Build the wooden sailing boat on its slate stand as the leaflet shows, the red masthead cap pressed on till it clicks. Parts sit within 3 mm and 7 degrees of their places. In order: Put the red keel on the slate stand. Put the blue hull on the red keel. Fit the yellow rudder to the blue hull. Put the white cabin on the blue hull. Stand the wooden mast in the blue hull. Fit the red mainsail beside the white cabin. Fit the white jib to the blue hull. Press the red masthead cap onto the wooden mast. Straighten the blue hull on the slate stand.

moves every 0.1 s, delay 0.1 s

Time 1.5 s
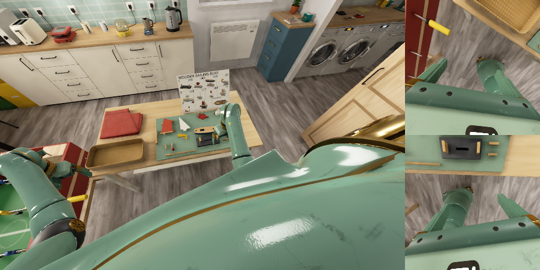C558 R526668343500600499590501545110e538617273 L358658284499600499589501545110e413607237

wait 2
L496499499499502502500
L490499497498505506500
L483498496497509510500
L476496495495513513500
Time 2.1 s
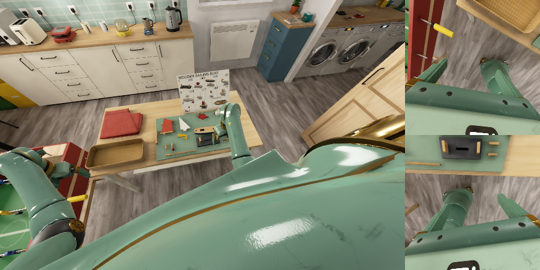C558 R526668343500600499590501544110e538617273 L355658283493600498591507540110e413607237

L468492495493516517500e498499501
L462487496491519520500e499499501
L458481498488523524500e498499500
L454475500485527527500e498499498
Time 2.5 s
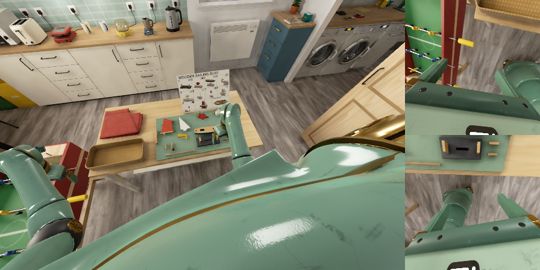C558 R526668343500600499590501545110e538617273 L340654281467594491593534513110e412606237

L452467504482530529500e498500498
L452458510479532531500e497500498
L456450517476533533500e497500498
L462443525472535535500e497499497
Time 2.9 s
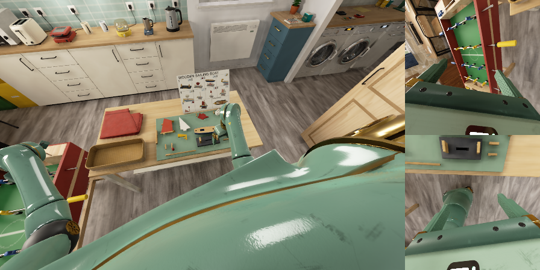C558 R526668343500600499590501545110e538617273 L320639284427568492565565461110e410606237

L471437535467536537500e496499497
L483434544464536539500e496499497
L497436552461536541500e496500496
L511441559459535543500e496500496
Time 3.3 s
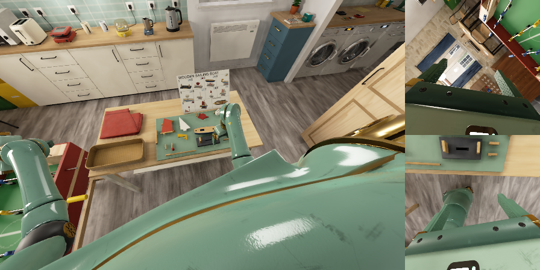C558 R526668343500600499590501545110e538617273 L310612300404522515497548412110e408605236

L522444559462533544500e494499496
L529447554467530544500e493498495
L535456549471528542500e491497495
L540471546470527539500e490497495
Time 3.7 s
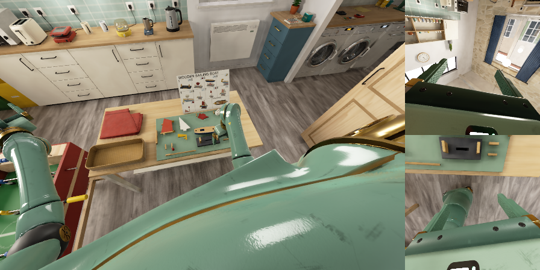C558 R526668343500600499590501545110e537617273 L319590324419483556447478418110e406604235

L543487540468525537500e490496495
L542503533466524535500
L539518526464521532500
L531529516464518530500e491496495
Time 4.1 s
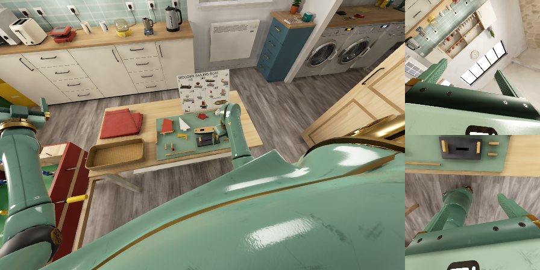C558 R526668343500600499590501545110e537617273 L336588341454486588453420463110e403603234

L523536507464516527500e490496495
L515540499465514524500e490495496
L507541491466511521500e492496497
L500538485469508519500e493496498
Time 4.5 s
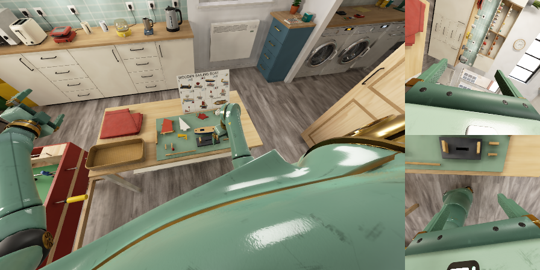C558 R526668343500600499590501545110e538617273 L345604343473522594486403518110e399601232

L494534481471506517500e494496498
L492529480474504515500e495496499
L490523480477502512500e496497499
L490518481481502510500e496498500
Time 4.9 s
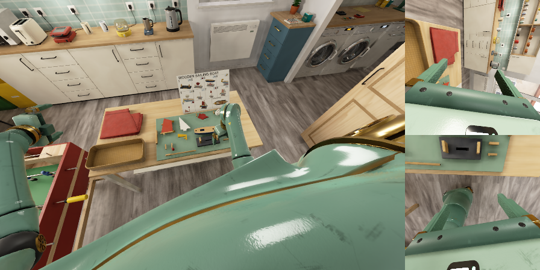C558 R526668343500600499590501544110e537617273 L342618335471552581511418556110e397600231

L491513483485501508500e497498500
L493509487489500506500e498499500
L496505491493500503500e499499500
hold
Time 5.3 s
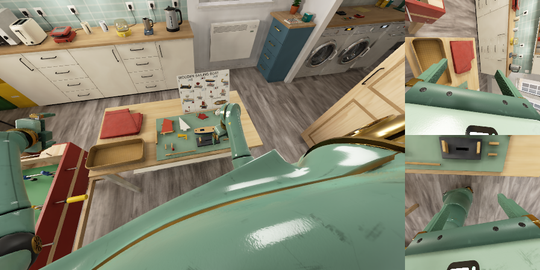C558 R526668343500600499590501544110e538617273 L339623329466563570519432571110e396599231

L500499499499500500500
hold
L500500500
hold
R501499500
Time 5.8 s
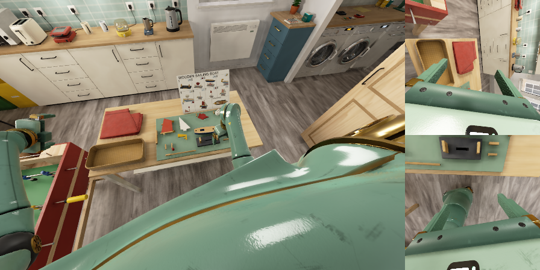C558 R526668343500600499590501544110e537617273 L338623328466565568520434573110e396599231

R504499503502499498500
R510499508504497495500
R517498513506494492500
R523495519508492489500e502500502
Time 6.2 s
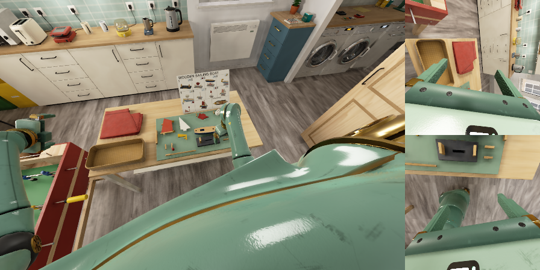C558 R528668346505600503588495547110e538617273 L338623328466565568520434573110e396599231

R529492524511490486500e501500502
R533488530513488482500e503500503
R538482535514485478500e505500504
R540474539515483474500e505500504
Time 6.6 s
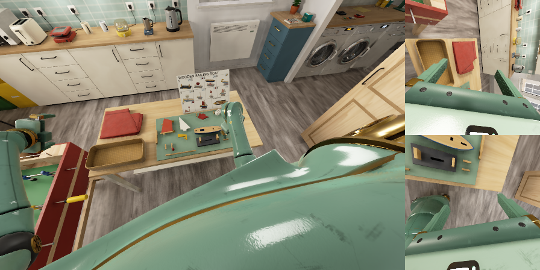C558 R539665355522596519578472556110e539617274 L338623328466565568520434573110e396599231

R540465543515481470500e506500504
R537456545515479467500e507500505
R533446547515477464500e507500505
R526438546515476460500e507500504
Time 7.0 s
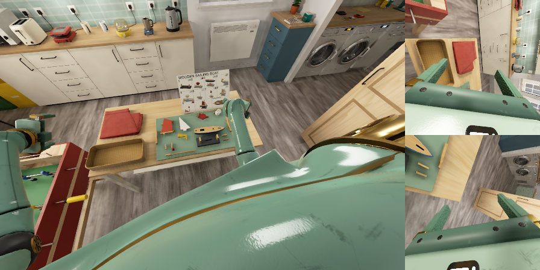C558 R556651373548574547540433563110e542617277 L338623328466565568520434573110e396599231

R517431544514475456500e509499505
R505427541512474453500e510499505
R491426537511474450500e510499506
R478428532510475447500e510499506
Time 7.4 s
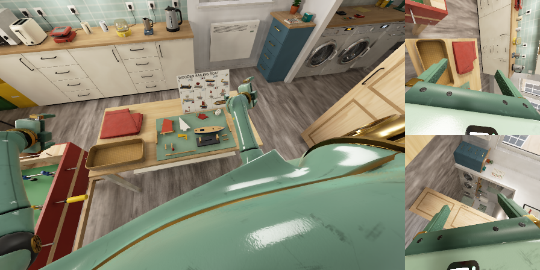C558 R563620395555521581460421547110e545617279 L338623328466565568520434573110e396599231

R465434526508476445500e510499507
R454444520507476444500e511499507
R446457514506477443500e511498507
R443472509505479442500e512497507
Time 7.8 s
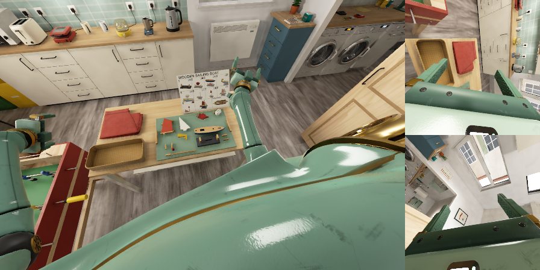C558 R547594405521478595404476516110e549616282 L338623328466565568520434573110e396599231

R443488504503480442500e513497507
R445504500502481443500e514498507
R452516497501482445500e515498507
R461527494500484446500e514497507
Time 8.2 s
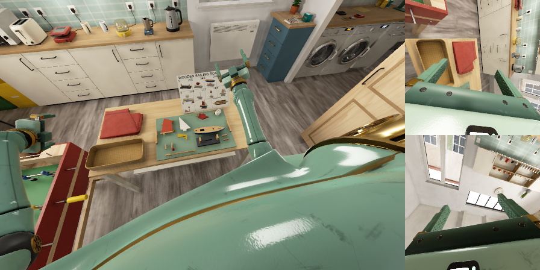C558 R526590407478475594412548492110e552615285 L338623328466565568520434573110e396599231

R472537493499485447500e512496507
R483542492498486451500e511496507
R493544492496487454500e510497507
R503543492496489457500e508497506
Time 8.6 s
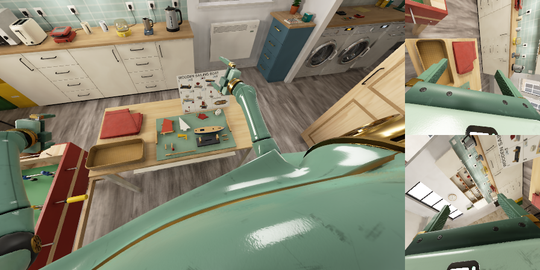C558 R513607404447510584482596477110e557614288 L338623328466565568520434573110e396599231

R510540492496490460500e507497506
R516535492495491465500e506497505
R519530493494493470500e505497505
R520525493495494474500e504498504
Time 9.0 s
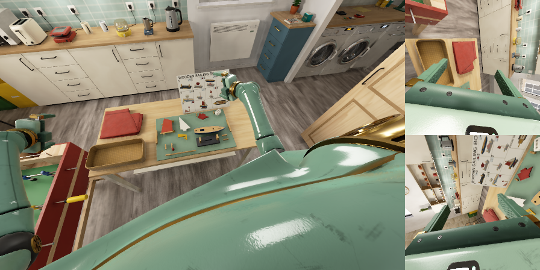C558 R516622401450541576534590474110e560613290 L338623328466565568520434573110e396599231

R519520494496495477500e504498503
R517516495496497482500e503498503
R513511496497498487500e501499502
R508506497498498492500
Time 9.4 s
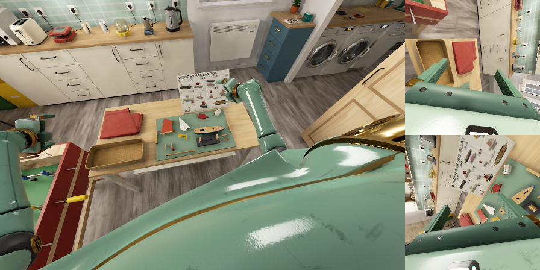C558 R525632398463562569565570472110e562612291 L338623328466565568520434573110e396599231

R504502498499499496500
hold
R500500500
hold
hold
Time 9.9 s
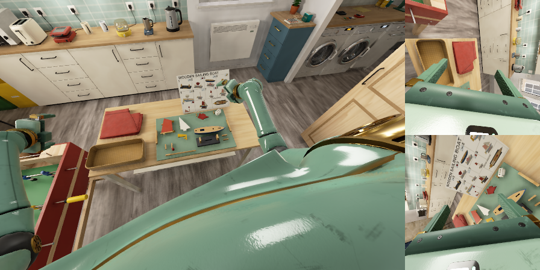C558 R527633398466565568570566472110e562612292 L338623328466565568520434573110e396599231

B501500499
B503498498
B506496496
B510494493
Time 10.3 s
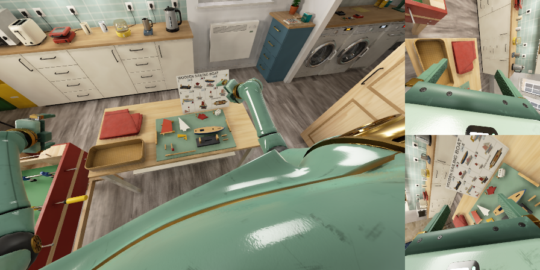C558 R527633398466564568570566472110e562612292 L338623328466565568520434573110e396599231

B514491490
B517489488
B519488486
B521486484
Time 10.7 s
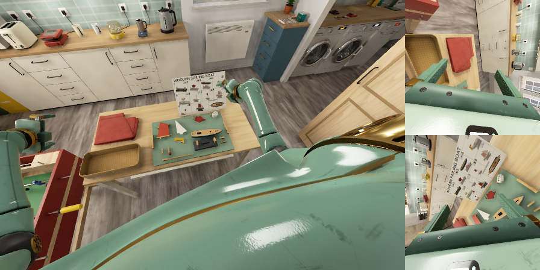C558 R527633398466565568569566472110e562612291 L338623328466565568520434573110e395599229

B524484482
B526483481
B527483480
B528482479
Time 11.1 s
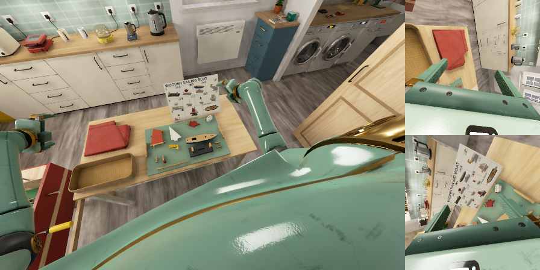C558 R527633398466564568569566472110e561612291 L338623328466565568520434573110e395599228

B529481478
B530481478
L501499500 B529481479
B528482479
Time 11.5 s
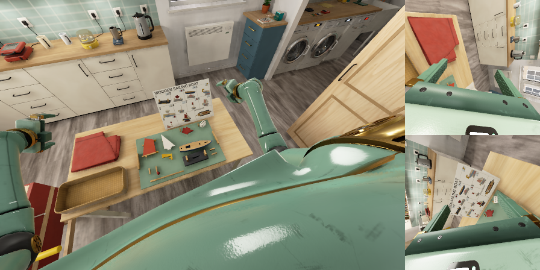C558 R527633398466565568569566472110e561612290 L338623328466565568520434573110e395599228

B527483480
B526484481
B523485483
B521486484
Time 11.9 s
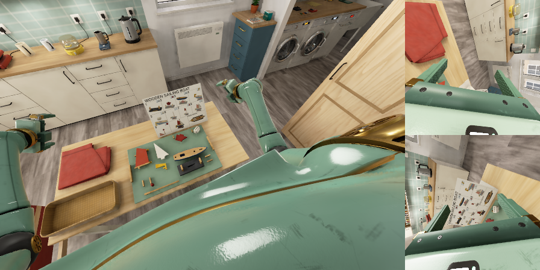C558 R527633398466565568569566472110e562612291 L338623328466565568520434573110e395599228

B519488486
B516490489
B513492491
B509494493
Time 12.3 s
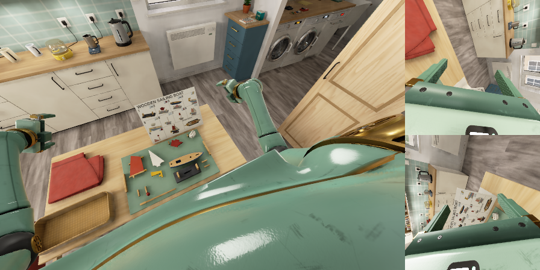C558 R526633398466565568569566472110e562612291 L338623328466565568520434573110e395599230

B506496496
hold
hold
hold
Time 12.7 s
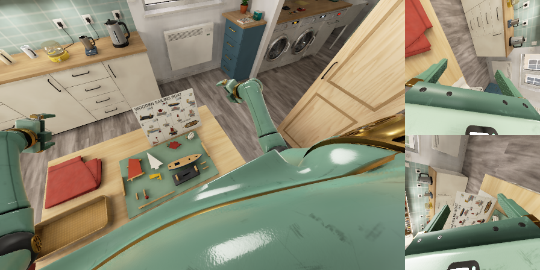C558 R526633398466565568569566472110e562612291 L338623328466565568520434573110e395599230

hold
hold
hold
Re500503501 Le499503500
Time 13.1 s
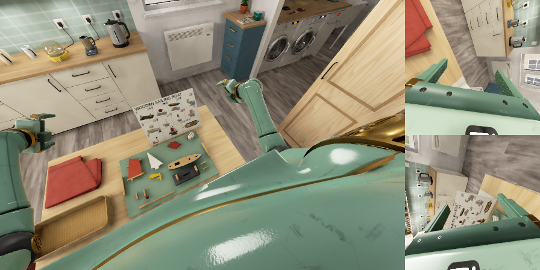C558 R527633398466565568569566472110e562612292 L338623328466565568520434573110e396599231

R500499499 L500499499
Re500506502 Le499505501
Re500507502 L500498500e499506501
Re500508502 Le499508501
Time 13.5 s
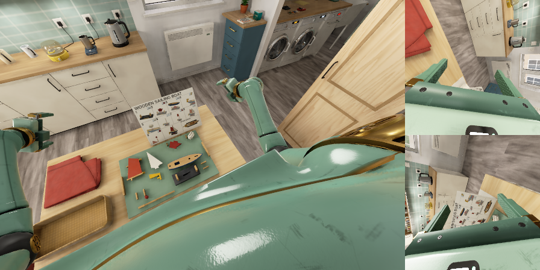C558 R527631398466565568569566472110e562611292 L338621328466565568520434573110e395598231

Re500508503 Le498507501
Re500509503 Le498508501
R500499500e500510504 Le498509502
Re500511504 Le498510502
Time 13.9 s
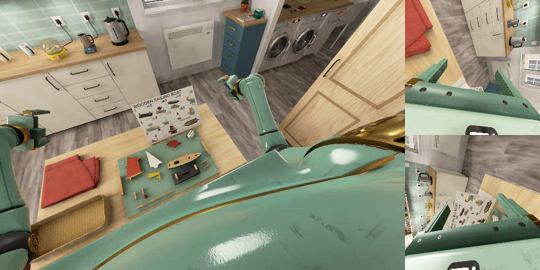C558 R527627398466565568569566472110e562611293 L338617328466565568520434573110e395598231

Re500512505 Le497511502
Re500513505 Le497511502
R500499499e499513505 Le497512503
Re499514506 Le497512503
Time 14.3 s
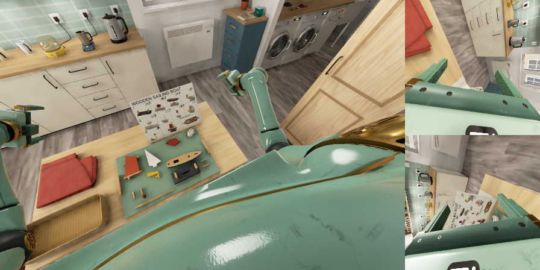C558 R527621398466565568569566472110e562611294 L338612328466565568520434573110e394597231

Re499514507 Le496513504
Re499515508 Le496514504
R500499500e499515508 L500498500e496514505
Re499516509 Le495514505
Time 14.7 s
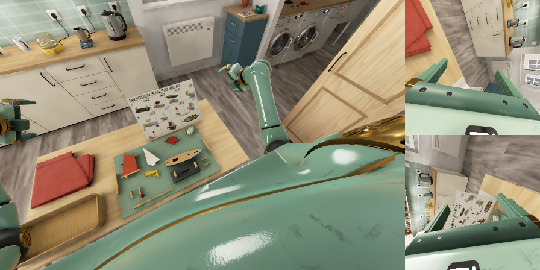C558 R527613397466565568569566472110e562609296 L339603327466565568520434573110e392594232

Re499516510 Le495514506
Re499516510 Le495515506
Re499516511 Le495515506
Re499516511 Le495514507
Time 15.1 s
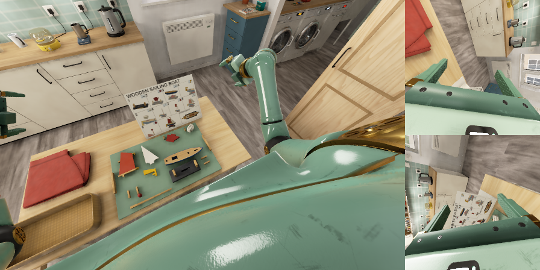C558 R527604396466564568569566472110e562607300 L339594326466565568520434573110e391592234

Re498515511 Le495514507
Re498515511 Le495513507
Re498514512 Le495513507
Re498514512 Le495513507
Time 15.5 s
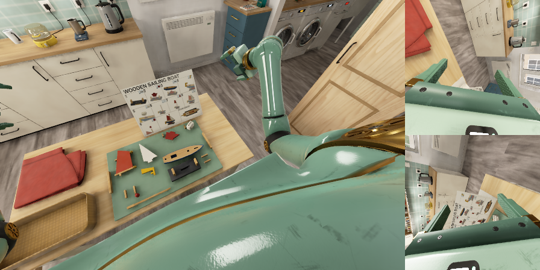C558 R528595395466565568569566472110e562604303 L339585325466565568520434573110e389589236

Re498514513 Le495513508
Re498514513 Le495513508
Re498513513 Le495512508
Re498512513 Le495511508
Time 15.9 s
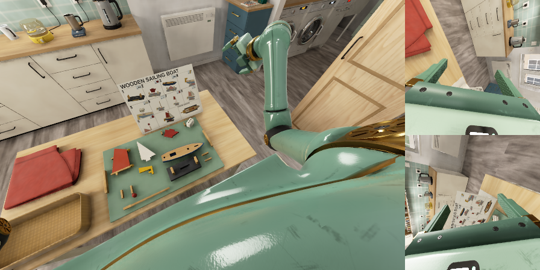C558 R529585394466564568569566472110e562601307 L340576324466565568520434573110e388585238

Re499512513 Le495511508
R501500499e499512514 Le495511509
Re498511514 Le495511509
Re498510514 Le495511509
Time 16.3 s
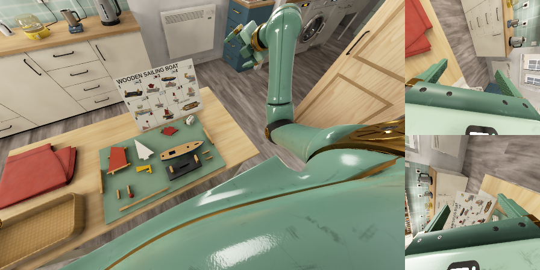C558 R530577392466564568569566472110e562597311 L341567322466565568520434573110e386581240

Re499509514 Le495510509
Re500509514 Le495510509
Re500509515 Le495510509
Re500509515 L501500499e494510510
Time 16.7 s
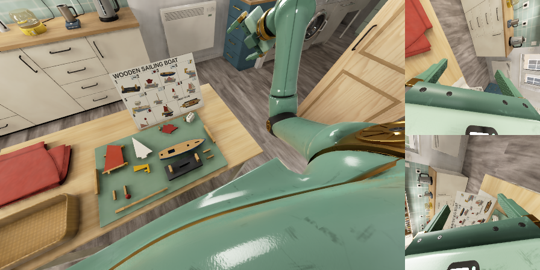C558 R531568390466564568569566472110e562593315 L342558320466565568520434573110e385577241

Re501508516 Le494510510
Re503507516 Le494509511
Re505506515 Le494508511
Re506505515 Le494508511
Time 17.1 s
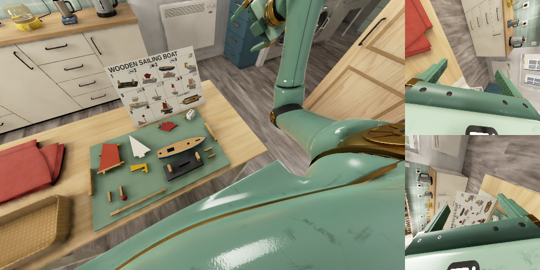C558 R532559387466564568569566472110e564587319 L344549317466565568520434573110e384572243

Re508505514 Le494508511
R500500499e509504514 Le494508511
Re511503513 Le494507511
Re511502512 L500500500500501500500e494506510
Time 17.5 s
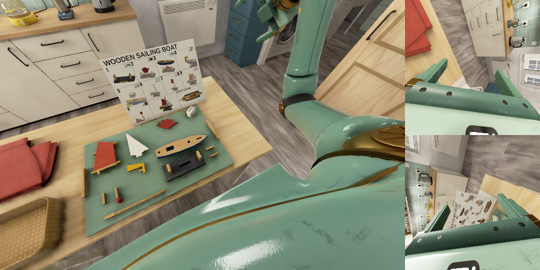C558 R533549384466564568569566472110e569580322 L345540314466565568520434573110e383566244

Re510501511 Le495505508
R500500499500500500500e509501509 Le496505507
Re508501508 Le496505507
Re507501507 Le496504506
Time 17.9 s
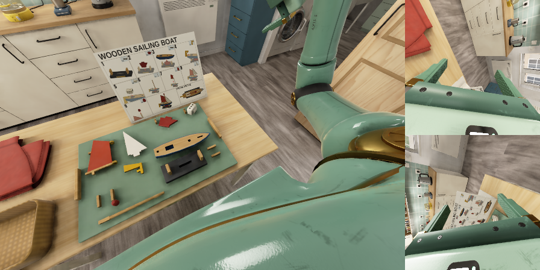C558 R535542381466565568570566472110e575573324 L346533312466565568520434572110e382561246

R501501500e507500506 Le496504505
Re506500505 Le497503504
Re505500504 Le497503504
Re504500504 L500500499e497503503
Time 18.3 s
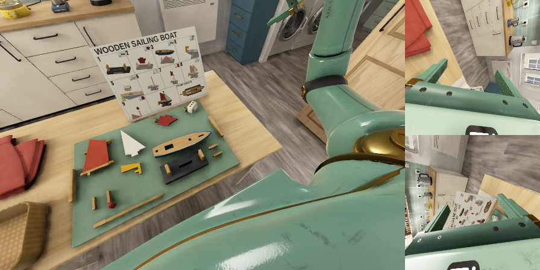C558 R536536379466565568570566472110e579567325 L347526309466565568520434572110e382556245

Le498503503
hold
Re502500502 L501501500e498502502
hold
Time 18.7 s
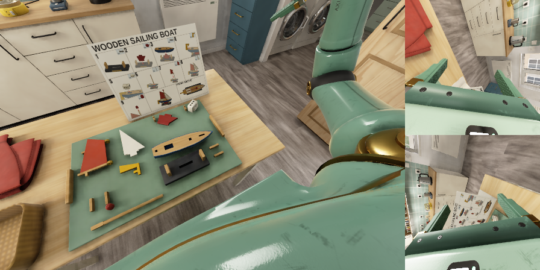C558 R537533378466564568569566472110e581564325 L348524308466565568520434572110e381554245

R500501500
R500500500
hold
hold
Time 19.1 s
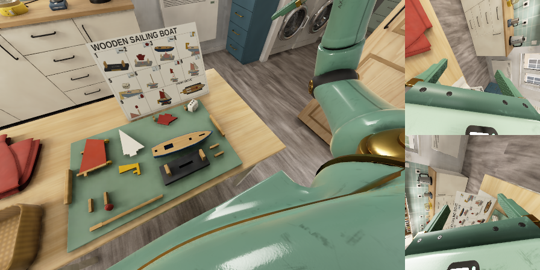C558 R537533377466564568570566472110e582563325 L348523308466565568520434572110e381554245

L500500500
hold
hold
R489504495499496495463e506493501
R477511491499491488500e510486501
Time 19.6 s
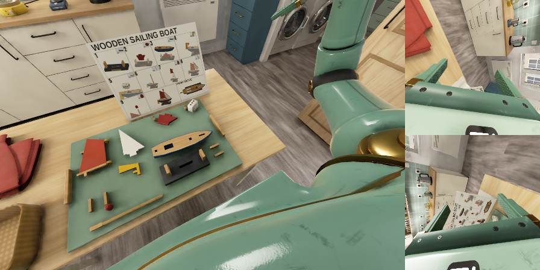C558 R537533378466564568570566472110e582563325 L348523308466565568520434572110e381554245

R466524487498486482500e509485501
R459535483498481479500e498490503
R456541482497479478500e490495505
R456543483496478479500
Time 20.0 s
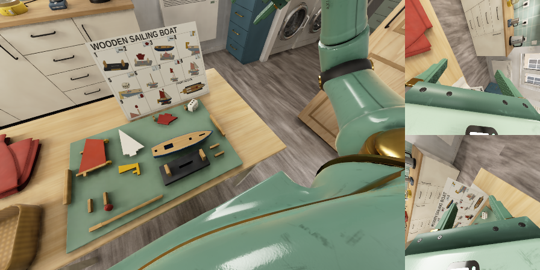C558 R523541372470574561587547486073e584557326 L348522307466565568520434573110e381553245

R456543482496477480500e475503509
R456544482495476480500e472505509
R458543483495475481500e469507507
R459543482494475483500e468508505
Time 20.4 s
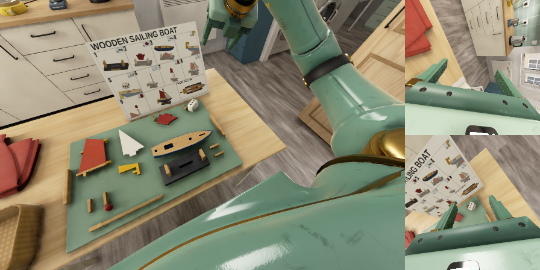C558 R505560365477585547597518516073e574558329 L348522307466565568520434573110e381553245

R459544482494474484500
R459544483494474485500
R459544483493474486500e461515499
R459544483492473487500e460516496
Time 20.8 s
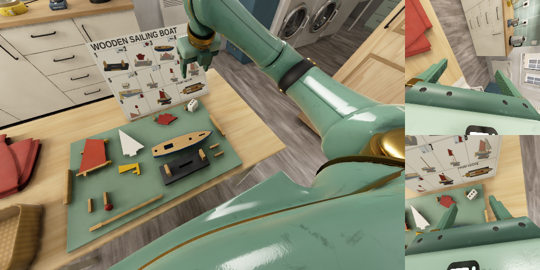C558 R487579358484593532586497551073e558563330 L348523307466565568520434573110e381553245

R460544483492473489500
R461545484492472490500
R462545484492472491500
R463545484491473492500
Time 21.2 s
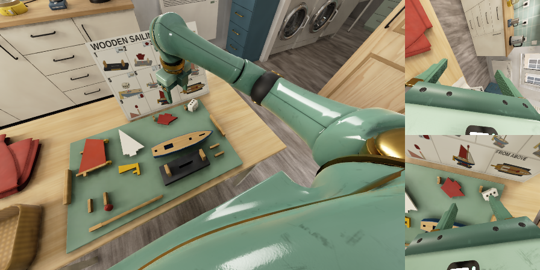C558 R470598350492598515557492582073e540570327 L348522307466565568520434573110e381553245

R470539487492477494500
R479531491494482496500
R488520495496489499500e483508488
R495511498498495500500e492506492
